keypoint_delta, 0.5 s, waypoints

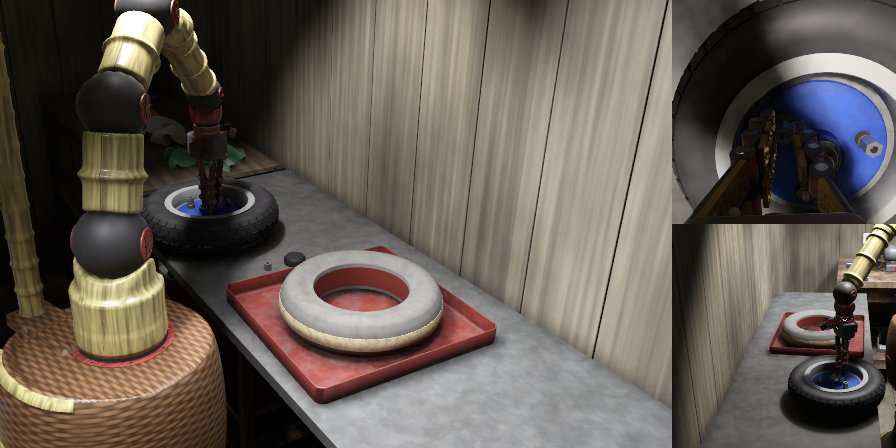R -299 726 1688, 0 100 0, -83 0 56, 16. Base. Camera 849, 1 42 91, 100 -3 0

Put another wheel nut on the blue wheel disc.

R500513500487499509513499491
